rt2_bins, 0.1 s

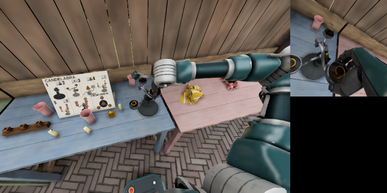R 482 -167 284, 1 2 -100, 95 -30 0, 57, tips 16 13 124, 22 85 126, 4 86 125, -13 78 121, -27 80 109. Base. Camera 130 -25 661, 66 -17 -74, -25 -97 0

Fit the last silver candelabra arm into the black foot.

0 135 109 122 127 128 147 142 128 128 128 128 128 128 128 128 128 128 128 128 128 128 128 128 128 128
